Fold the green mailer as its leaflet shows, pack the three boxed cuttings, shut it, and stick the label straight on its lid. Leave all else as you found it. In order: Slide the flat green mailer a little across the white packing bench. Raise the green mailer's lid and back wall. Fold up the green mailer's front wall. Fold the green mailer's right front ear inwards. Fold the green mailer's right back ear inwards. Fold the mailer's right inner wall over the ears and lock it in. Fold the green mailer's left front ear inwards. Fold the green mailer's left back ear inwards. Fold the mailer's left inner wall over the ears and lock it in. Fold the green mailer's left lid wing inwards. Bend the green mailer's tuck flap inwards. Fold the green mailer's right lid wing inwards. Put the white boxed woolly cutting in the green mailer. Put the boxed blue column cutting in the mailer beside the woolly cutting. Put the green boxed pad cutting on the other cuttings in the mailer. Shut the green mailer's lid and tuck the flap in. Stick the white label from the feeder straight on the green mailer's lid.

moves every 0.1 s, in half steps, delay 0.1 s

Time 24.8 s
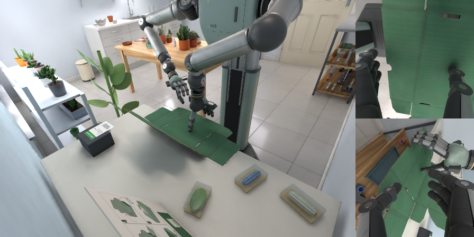C536 R495630476530544415514410458050t500466645i523533646m500533646r477533646e443547587 L513641436506600507431509429126t500574646i523426646m500426647r477426647e558534390

R545562479
R518540466
R505520475
Lt500476506
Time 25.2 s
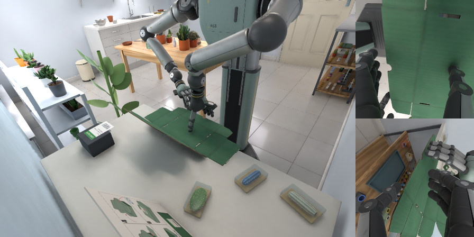C536 R503642471530543415515410459050t500466645i523533646m500533646r477533646e444561578 L513641436506600507431509429126t500574646i523426646m500426647r477426647e558534390

hold
R500498500
Lt500477506
L515524508
R501500497
Lt500477506
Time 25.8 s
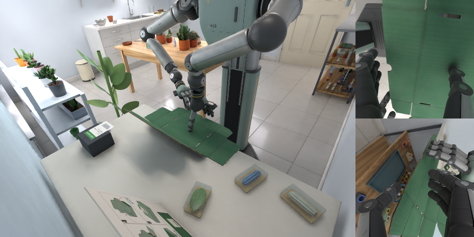C536 R503642471530544415515410459050t500466645i523533646m500533646r477533646e444562577 L513641436506600507431509429126t500575645i523426646m500426647r477426647e558534390

hold
Lt500478506
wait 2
R501494472500502500500 L514520506516504483500
R499488451500504500500 L514514502519506479500
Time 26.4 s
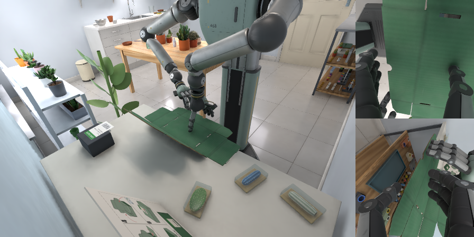C536 R503642470530544415515410459050t500465645i523533646m500533646r477533646e444562577 L513641436506600507430509429126t500575645i523426646m500426647r477426647e558534390

R502474461 L512512501520506478500t500478506
R504458482 L513512503521504476500
R501446488 L511512503521502476500
R492440484t500503499e486468503 L511512503520502478500t500479506
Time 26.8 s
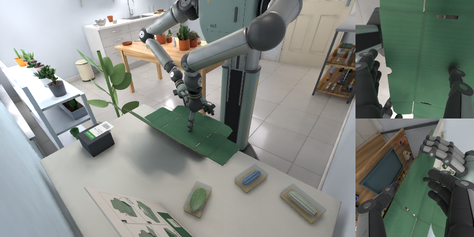C536 R503636463529544415514410459053t500462645i523533646m500533646r477533646e443563574 L513639435513598513430519431126t500575645i523426646m500426647r477426647e557533391

R481444476 L512516505518502482500t500480505
R474454471t500506499
R466464466t500508499 Lt500481505
R462476461t500510499 Lt500482505
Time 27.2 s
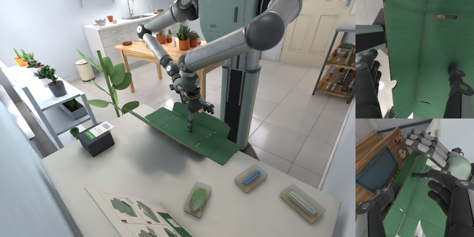C536 R498625458529544415514410459056t500460645i523533646m500533646r477533646e440556575 L513638435516597516431523432126t500574645i523426646m500426647r477426647e556533391

R463490463t500510499
R468500469t500510499 Lt500483505
R473506473
R478510480t500506499
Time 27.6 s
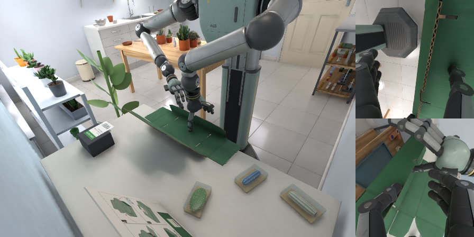C536 R491623451529544415514410458048t500467645i523533646m500533646r477533646e438555572 L513638435516597516431523432126t500574645i523426646m500426647r477426647e556533391

R486508485 Lt500483505
R492504493t500504499 Lt500484505
R506500508
R524500524t500501500
